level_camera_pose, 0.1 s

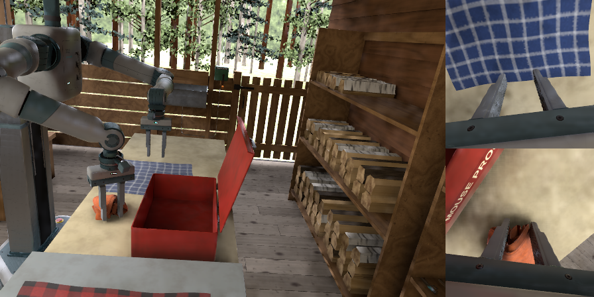R -297 569 901, 0 100 0, -83 0 -56, 39. L -250 535 1368, 1 100 0, -100 1 -6, 52. Base. Camera 1386, 3 33 94, 100 -9 0
R426642475500600500417500444039 L437634592501600500400501494052 B500500500

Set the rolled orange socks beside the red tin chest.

R426642476500600500417500444079
